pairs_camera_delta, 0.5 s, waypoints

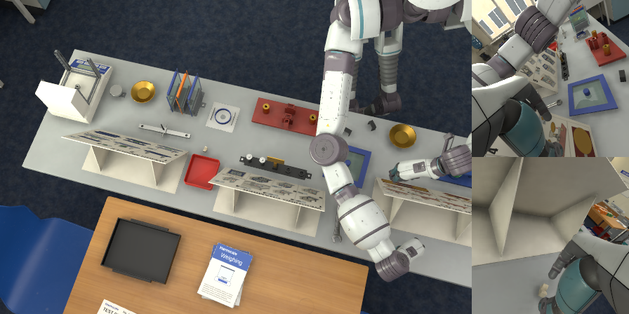R 628 359 1840, 10 32 94, 88 -46 7, 23, tips 21 28 153, 23 88 155, 9 54 93. L 610 74 1794, 5 34 94, 100 -7 -2, 27, tips 21 -25 153, 22 -91 155, 9 -54 92. Base. Camera 1933, -6 -34 -94

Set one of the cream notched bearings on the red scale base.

R: position x=+7 y=+7 z=+21 grip=-5 thumb thumb_x=+0 thumb_y=+4 thumb_z=+0 index index_x=+0 index_y=-4 index_z=+0 middle middle_x=+0 middle_y=+0 middle_z=+1 | L: position x=+0 y=+1 z=+0 grip=-1 thumb thumb_x=+0 thumb_y=+0 thumb_z=+0 index index_x=+0 index_y=+1 index_z=+0 middle middle_x=+0 middle_y=+0 middle_z=+0 | base forward=+0 left=+0 turn_left=+0.0
